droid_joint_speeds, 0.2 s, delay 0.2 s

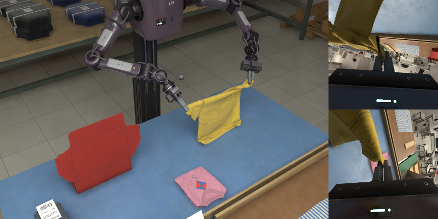R joints 20 52 -41 109 -20 -37 -2, 585 -176 285, 76 24 -61, 65 -17 74, 2. L joints 30 70 -51 96 -22 9 -104, 581 270 285, 62 -55 -55, 52 82 -24, 3. Torso joints 930. Base. Camera 1726 -1052 1350, -67 44 -60, 55 83 -1

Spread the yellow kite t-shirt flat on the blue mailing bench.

[-0.25, 0.15, -0.11, 0.16, 0.33, 0.01, -0.14, 0.98, -0.18, 0.16, -0.09, 0.17, 0.14, -0.02, -0.17, 0.95, 0.000, 0.000, 0.000, 0.00]
